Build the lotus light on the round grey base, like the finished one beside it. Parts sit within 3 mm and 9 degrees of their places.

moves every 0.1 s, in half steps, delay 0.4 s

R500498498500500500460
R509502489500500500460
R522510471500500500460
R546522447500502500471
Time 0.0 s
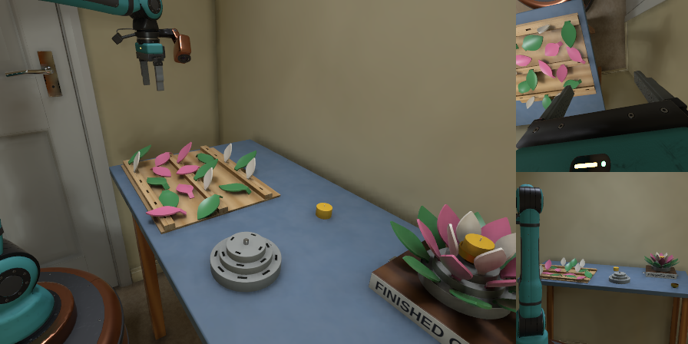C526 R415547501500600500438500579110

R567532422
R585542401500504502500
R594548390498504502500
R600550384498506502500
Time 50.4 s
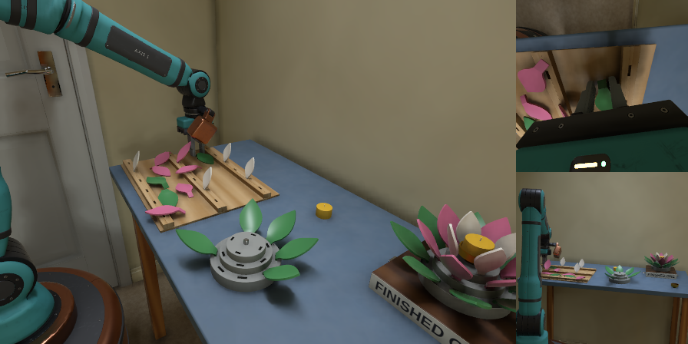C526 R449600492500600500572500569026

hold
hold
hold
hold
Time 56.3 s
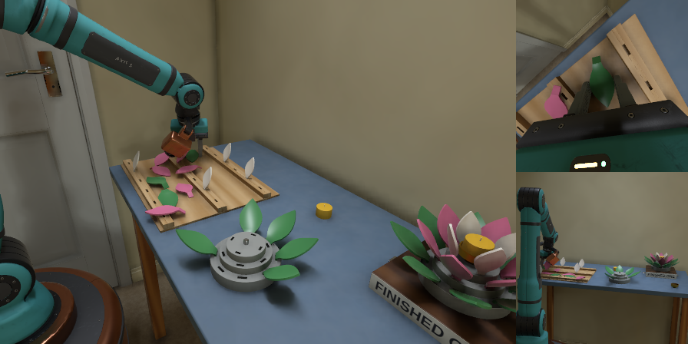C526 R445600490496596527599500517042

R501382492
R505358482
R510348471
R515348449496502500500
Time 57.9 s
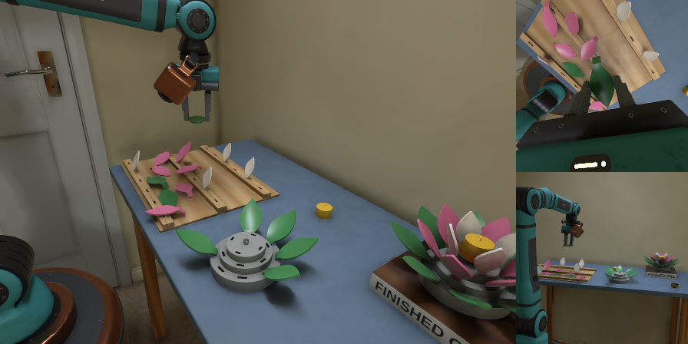C526 R462557437496600505599504509041

R553532335468508498500
R553530335470508498500
R553530337472508496500
R553528337472508496500
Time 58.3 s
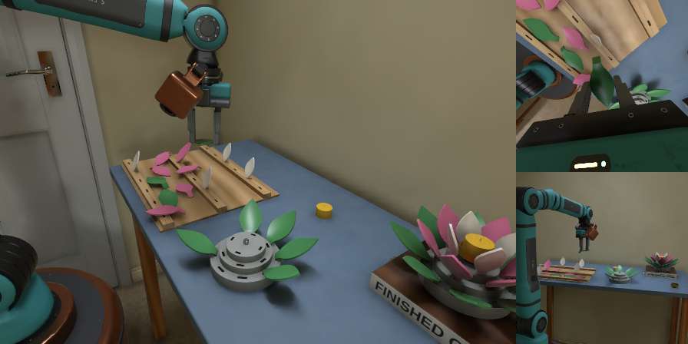C526 R472562408496599488600504504041

R553530337474506496500
R553532339476506496500
R551538343478504497500
R548548353480504497500
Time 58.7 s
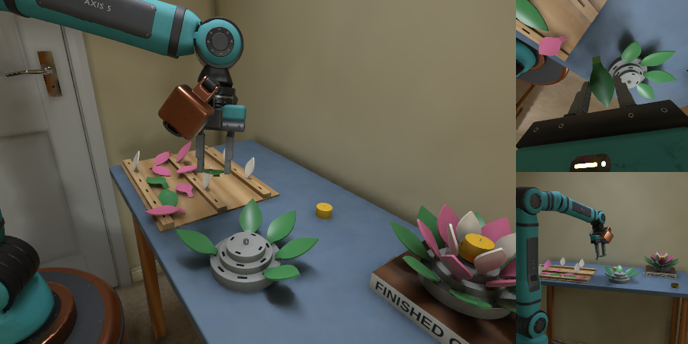C526 R481568380496596473600503498041

R543560371484504497500
R530564406
R516560443
R506540474
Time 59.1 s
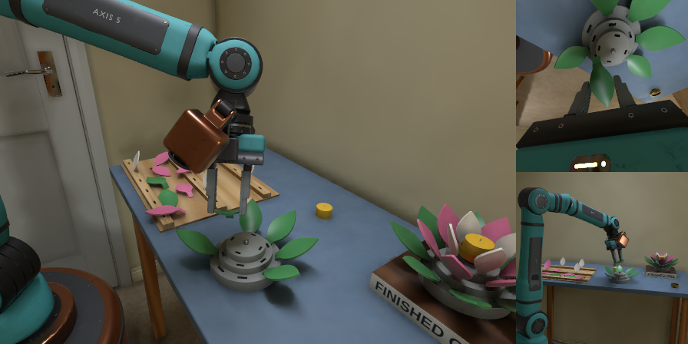C526 R490574353497592461600502495041

hold
hold
R498500500
R498500500498500500500
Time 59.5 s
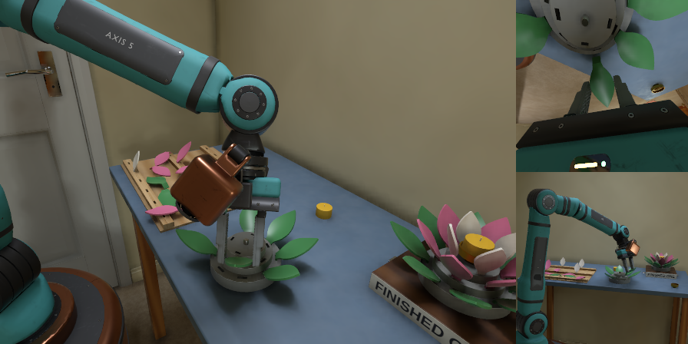C526 R494584340497591458600501493041

hold
hold
R498502502
R498506502
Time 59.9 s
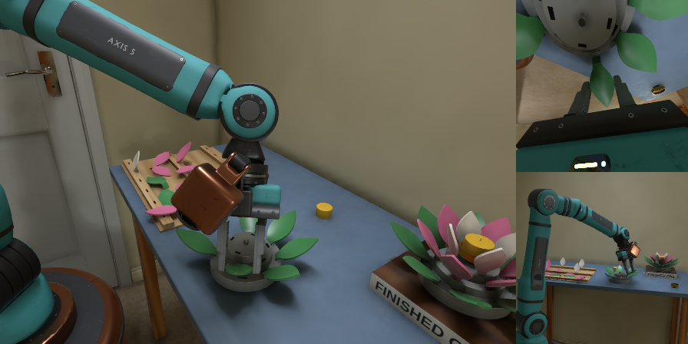C526 R494585340497590457600500493041

R498508504
R498510502502500498500
R498510502
R498512502
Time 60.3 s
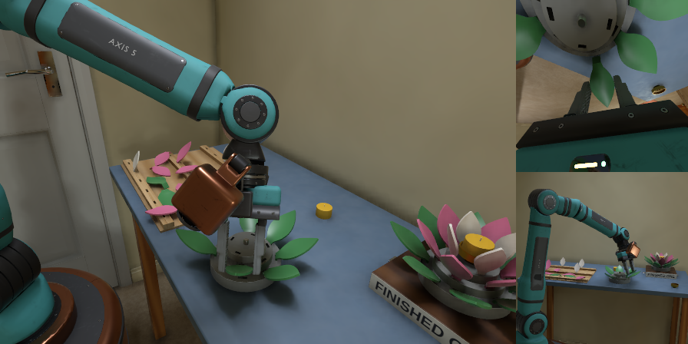C526 R494586340497590457600500493041

R500514502500500500500
R498516502
R498516502
R498516504
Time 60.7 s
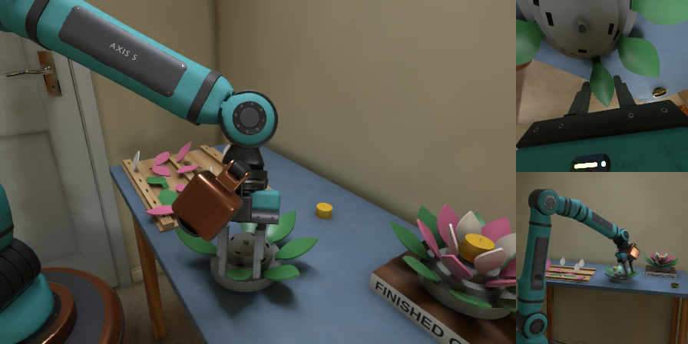C526 R494588340497591458600500493041

R498510504
hold
hold
R498500502500500500516
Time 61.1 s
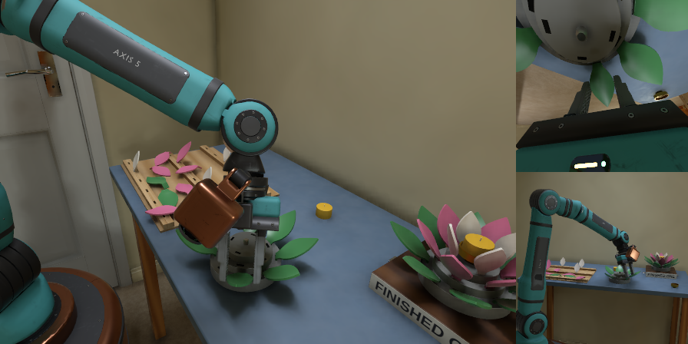C526 R495591341497590457600500493041

hold
hold
hold
hold
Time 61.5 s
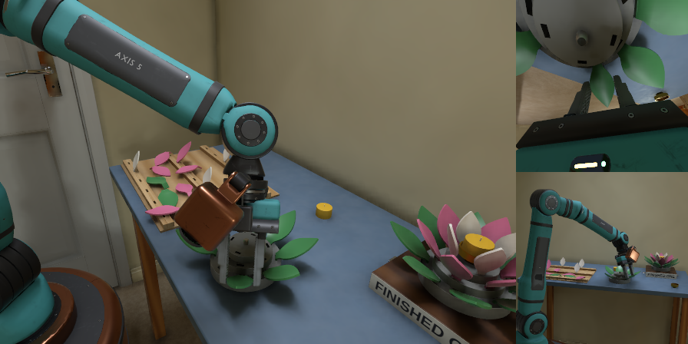C526 R495592341497590457600500493049

hold
hold
hold
R496496500
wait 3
R498474504
R495450512
R478428537502498500500
